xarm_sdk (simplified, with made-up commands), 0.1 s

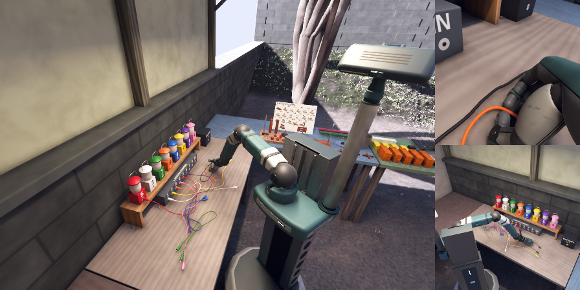R 34 -686 755, 39 -31 -87, -62 -78 1, 3, tips 18 31 105, 19 53 107, 7 44 74. Base. Camera 709 447 1752, -47 -72 -51, -84 54 2
arm.set_servo_cartesian([33.8, -685.6, 755.5, 179.7, -30.0, -38.2])
arm.set_gripper_position(22)
arm.move_thumb(18.5, 30.8, 105.2)
arm.move_index(19.2, 52.7, 106.9)
arm.move_middle(6.7, 44.0, 73.6)
base.move(0.0, 0.0, 0.0)

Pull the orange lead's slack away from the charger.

arm.set_servo_cartesian([35.3, -684.0, 751.1, 180.0, -29.9, -38.2])
arm.set_gripper_position(0)
arm.move_thumb(18.5, 37.9, 103.2)
arm.move_index(20.2, 47.5, 103.9)
arm.move_middle(6.7, 44.0, 70.6)
